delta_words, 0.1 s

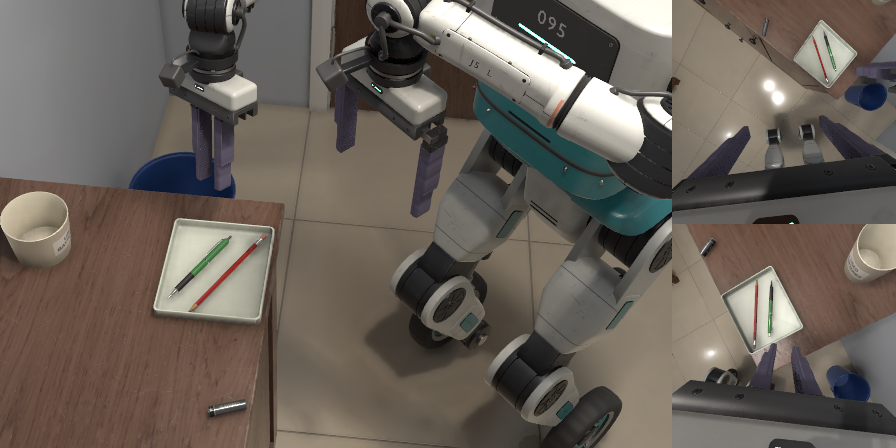R -133 1055 982, -2 97 -24, -75 14 64, 27. L 95 888 839, 0 100 0, -65 0 76, 128. Camera 1928, 3 76 65, 100 -4 0

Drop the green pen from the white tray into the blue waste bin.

R left 9 down 4 near 46 tipaway 5 ccw 2 L right 0 tipaway 0
